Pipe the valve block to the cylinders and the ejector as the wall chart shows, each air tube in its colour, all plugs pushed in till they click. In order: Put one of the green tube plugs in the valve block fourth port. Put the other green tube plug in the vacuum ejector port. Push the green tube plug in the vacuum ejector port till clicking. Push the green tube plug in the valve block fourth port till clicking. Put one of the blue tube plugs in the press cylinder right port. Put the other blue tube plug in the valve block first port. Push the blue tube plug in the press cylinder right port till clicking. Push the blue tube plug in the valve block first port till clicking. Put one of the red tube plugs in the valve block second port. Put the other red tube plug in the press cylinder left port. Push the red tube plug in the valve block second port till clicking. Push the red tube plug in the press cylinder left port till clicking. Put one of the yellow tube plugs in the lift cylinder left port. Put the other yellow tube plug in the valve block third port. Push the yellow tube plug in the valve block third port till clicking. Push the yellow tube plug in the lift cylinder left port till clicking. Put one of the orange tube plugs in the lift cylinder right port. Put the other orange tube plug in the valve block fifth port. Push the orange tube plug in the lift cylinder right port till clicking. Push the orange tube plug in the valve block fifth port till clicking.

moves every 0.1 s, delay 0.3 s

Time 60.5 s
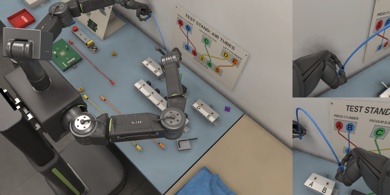C559 R522764465461581544575500566002t515528590i515549591m505537553r492536547l482535543e521726355 L499763525534583455421500439003t514472591i516451592m506463554r491464548l482465544e397731500

R457500518517496516500 L506498478482502486500
R451503521516495515500t500507497i501494497 L503501474481503487500r500501500
R449507520512495512500t500508496i501493496 L498506471483503488500i500504498
R451509517508495509500t500509496 L493511470487504491500
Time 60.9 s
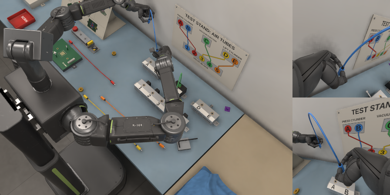C559 R509761471445562556572500569002t515528590i515549591m505537553r492536547l482535543e521732354 L503761520545565439419500441003t514472591i516451592m506462554r491464548l482465544e397736499

R462508512505496505500t500507497i501494497 L491512475492504494500t501494498r500500499
R477505506t501505498i501496498 L493508483t501495498m500500499r500499499l500500499
Rt500504499i500497499 Lt501496498i501503498
Rt500504498m500500501r500500501 Lm499500500
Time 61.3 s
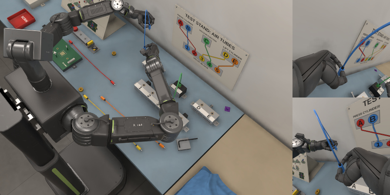C559 R493763477435547560568500573002t514528590i515549591m505537553r492536547l482535543e519742359 L503763510549548427417500444003t514472591i515451591m506462554r491465549l482465544e394745499

Rl500500501 Lm500500501l500500501
Lr500501501
hold
hold
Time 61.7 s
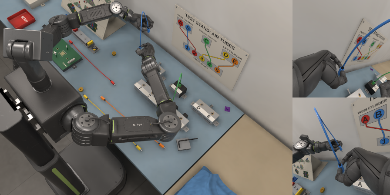C559 R490764478434545560567500574003t514528591i515549592m505537553r492536548l482535543e518746361 L502764507549545425416500446003t514472590i516451591m505463554r492464548l482465543e392748498

R499499499
L500499498
hold
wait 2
B500501499
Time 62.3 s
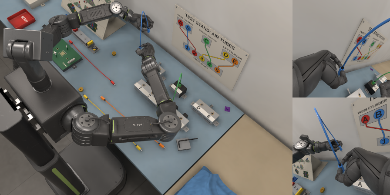C559 R489764478434545560567500574003t514528591i515549592m505537554r492536548l481535544e518746361 L502764507548545425416500446003t514472590i516451591m506462554r492465549l482465544e392748498

B496507491
B491518475
B485530458
B480540446
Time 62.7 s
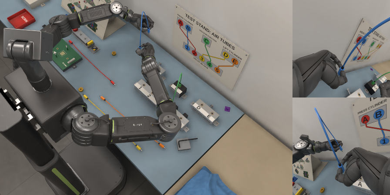C559 R490764478434545560567500574003t514528591i515549592m505537554r492536548l481535544e518746361 L502765507548545425416500446003t514472590i516451591m506462554r492465549l482465544e392748499

B477547438
B477550434
B479547436
B481541444
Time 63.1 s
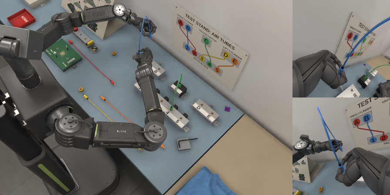C559 R488764470443545568577500564003t514528591i515549592m505537554r492536548l481535544e503746352 L504764497538545419409500458003t514472590i516451591m506462554r492465549l482465544e393748503

B485532457
B490520473
B496507489
hold
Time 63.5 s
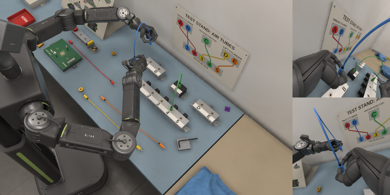C559 R483764461456545578587500549003t514528591i515549592m505537554r492536548l481535544e476746341 L504764485522545414403500475003t514472590i516451591m506462554r492465549l482465544e397748510

hold
L499499499
hold
hold
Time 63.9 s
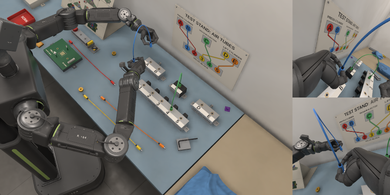C559 R483764459459545579589500546003t514528591i515549592m505537554r492536548l481535544e469746339 L505765482519545413402500478003t514472590i516451591m506462554r492465549l482465544e398748512

hold
hold
hold
hold
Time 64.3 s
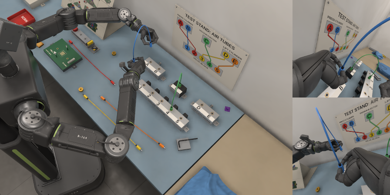C559 R483764459459545579589500547003t514528591i515549592m505537554r492536548l481535544e469746339 L504764482520545413402500478003t514472590i516451591m506462554r492465549l482465544e398748512

hold
R506507492 L506507492
R514516484 L513515484
R523526475 L522525474
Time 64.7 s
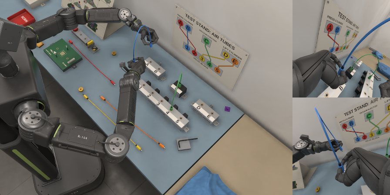C559 R483764459459545579589500547003t514528591i515549592m505537554r492536548l481535544e469746339 L504765482520545413402500478003t514472590i516451591m506462554r492465549l482465544e398748512

R527533470499499500500 L526532469
R525541472497500499500 L524540472502499502500t501495498
R520544478494500497500t501505498i501496498 L517546478503499503500t501494498i500504499r500499499
R512543487492501496500t501506497i501495497 L509544488504499504500t501493497i500505498m500500499l500500499
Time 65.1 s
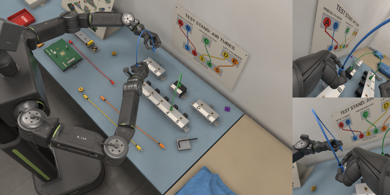C559 R487770454458545579588500547003t514528591i515549592m505537554r492536548l481535544e468745336 L509770477519545413402500478003t514472590i516451591m506462554r492465549l482465544e402750508

R505537494492500496500t501507497i501494497m500500499r500500499l501500499 L503538494503500503500i501506498
R500531498t501508496i501494497 L500530498502500503500t501492496i501507497r500500499
R499524499t501507497l500500499 L499524499i501508496m500500499
R498516500498500499500t500504498i500497499 L499515500i501506497
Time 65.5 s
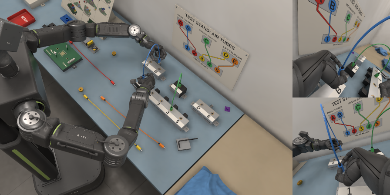C559 R494784448459551576588500547003t514528591i515549591m505537554r492536548l481535544e469741335 L515784471518548414403497478003t515472590i515451591m506462554r492464548l482465544e410755498

Rm500500501 L498508499501500500500t501495498i501504499
R498502500r500500501l501500501 Lt501496498i501503499
Lm500500501
Lr500500501l501500501
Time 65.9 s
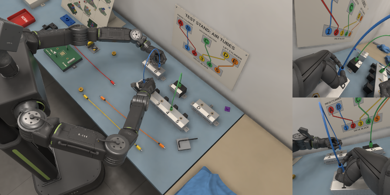C559 R494792447460554574588501547002t515528590i515549591m505537553r492536547l481535543e469744337 L516792471517549415403496478002t515472590i515451591m506462553r492464547l481465543e412757493

Lt500496498
hold
hold
R497499500 L498497500
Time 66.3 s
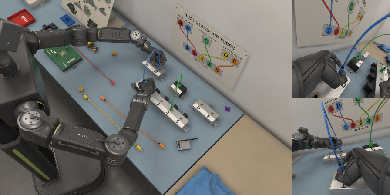C559 R495792447460555573588501547003t514528590i515549591m505537554r492536548l482535544e469745337 L515793471517550415403496478003t515472591i516451592m506462554r492464548l482465544e412758493

hold
hold
hold
hold
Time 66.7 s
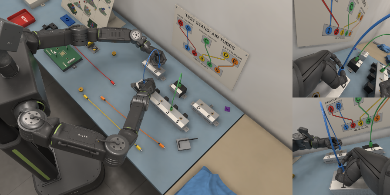C559 R495792447460555573588501547003t514528590i515549591m505537554r492536548l482535544e468745337 L515792471517550415403496478003t515472591i516451592m506462554r492464549l482465544e412758493

R497502501500500501500 L498501500499500499500
R497504501 L498503500499500498500
R497504501 L498504500
R498503501 L498504499
R498503501 L498504499
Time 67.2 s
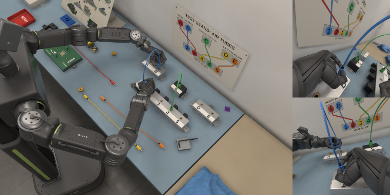C559 R494793447460555573588501547003t514528590i515549591m505537554r492536548l482535544e468745337 L515792471517549415403496478003t515472591i516451592m506462554r492464549l482465544e412758493

R498504500 L498504499
R498505500 L498504499
R498504500499500500500 L498503500
R497503500496500498500 L498502500505500501500
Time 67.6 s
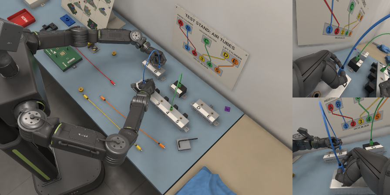C559 R494794448460555573588502547003t514528590i515549591m505537554r492536548l482535544e469745338 L515794471518549415402497478003t515472591i516451592m506462554r492464549l482465544e412759492

R497501500492500496500 L498501500511500503500
R498501500489500494500 L499500500516500503500e501486510
R499500501488500494500t501505498i501496498 L499500499517500504500i500504498
R499500501487500493500 L499500499518500504500
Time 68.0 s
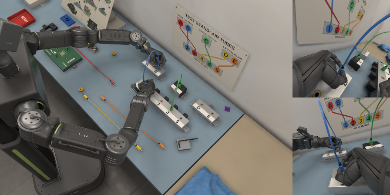C559 R494796447460557572588502547002t514528590i515549591m505537554r492536548l482535544e469746338 L515795471518551416402498478003t515472590i516451592m506462554r492464549l482465544e412759491

R499499501488500494500i501495498 L498499499517500504500
R499499500491500495500t500506498m500500499r500500499l500500499 L498499500513500503500
Rt500505498
Rt499504499i500496499 Lm500500501
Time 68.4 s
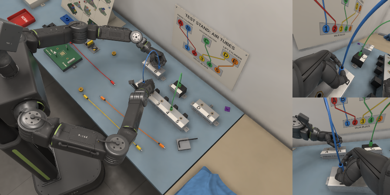C559 R494796447464568564588502547002t515528590i516549591m505537554r492536548l482535544e468747339 L515796471515567427403497478003t515472590i515451591m506462554r492464549l482465544e412754495

Rt499504498i500496498m500500501
Rt500505498i501495498 Lt500495498i501505497
Rt500506498i501494497m500501500 Lt500494498i501506497m500500499r500500499l500500499
Rt500507497i501493496m500500499 L499498499t500493497i501507496
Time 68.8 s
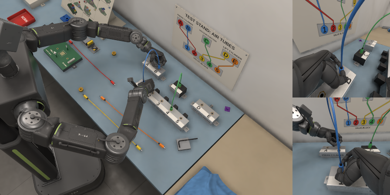C559 R494796447467573559588502547002t515528590i515549592m505537553r492536547l482535543e469746339 L515796472514573433403497477003t515472590i515451591m506462554r492464549l482465544e412751497

Rt500508497i501492496m500500499 L499496499t500496499i501505498m500500498
L499494499t500497499i501504498m500500499
L499493499
Rt500508496i502492495 L498493499m500500501l500500501
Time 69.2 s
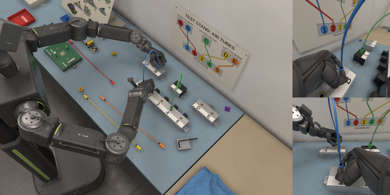C559 R494796447467573559588502547002t515528590i515549592m505538553r492536547l482535543e469746339 L515796471513573433403497477003t515472590i515451591m506462554r492464548l482465543e412751497

Lr500500501
hold
Rt500506497i501494497r499501499
Rt500503499i500496499 L499499500
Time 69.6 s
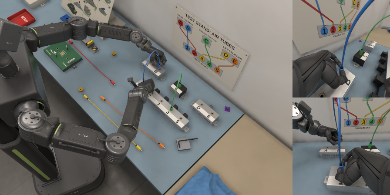C559 R494796447467573559588502547002t515528590i515549592m505538553r492536547l482535543e469746339 L515794471513573433403497477003t515472590i516451592m506462553r492464548l482465544e412750497

Rm500500501r500500501
Rl500500501
Rt500505498i501495497
Rt500506498i501494497 L499500499499500499500
Rt500505498i501495497m500500499r500500499l500500499 L499502499
Rt500504498i500496498 L499503499499500499500
Rm500500501l501500500 L499503499499500499500
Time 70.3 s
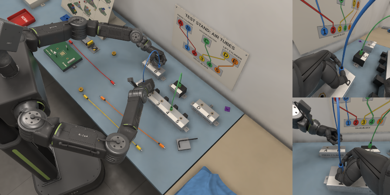C559 R494796447467573559588502547002t515528590i516549592m505538554r492536548l482535544e469746339 L515794471513573433403497477003t515472590i516451592m506462554r492464549l482465544e412750498

Rr500500501 L499503499
L499503499
Rt500505498i501495497 L498503499
Rt500506498i501494497m500500499r500500499
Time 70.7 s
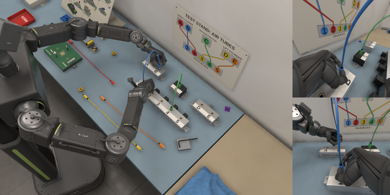C559 R494796447467573559588502547002t515528590i515549592m505538553r492536547l482535543e469746339 L515795471514572432403498477003t515472590i516451592m506462554r492464549l482465544e412751497

Rt500505498i501495497l500500499
Rt500504499i501496498 Lt499496499m500500501
Rl500500501 Li501505497r500500499
Rm500500501r499500501 Lt499495498i501506497m500500499l500500499
